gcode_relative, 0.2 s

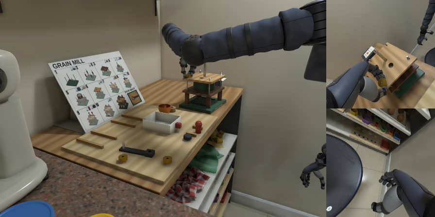R 95 -290 488, -37 0 -93, 93 0 -37, 60, tips 15 9 125, 21 84 126, 4 85 125, -12 85 122, -28 87 109. L 609 149 1068, 0 2 -100, -5 100 2, 23, tips 16 -28 123, 24 -66 125, 6 -66 125, -10 -41 57, -22 -41 52. Camera -156 956 1308, 71 -61 -35, -65 -76 -1

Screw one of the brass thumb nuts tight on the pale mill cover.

T1 G91 G1 X0.1 Y0.0 Z0.0 A0.0 B0.0 C0.0 S60.1
T2 G91 G1 X-0.4 Y-0.2 Z-0.5 A0.0 B-0.1 C21.1 S20.6
